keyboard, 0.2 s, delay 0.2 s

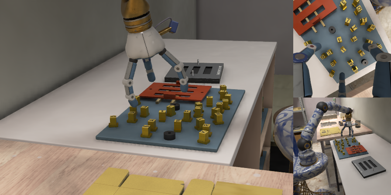R 11 303 1016, 21 96 16, 15 13 -98, 117, tips 0 -67 147, 57 33 147, -58 33 147. Base. Camera 395, -1 31 95, 100 3 0

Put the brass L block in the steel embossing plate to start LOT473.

> d50 w31 k3 q9 j3 x27 thumb 0 5 0 index -6 -3 0 middle 6 -4 0
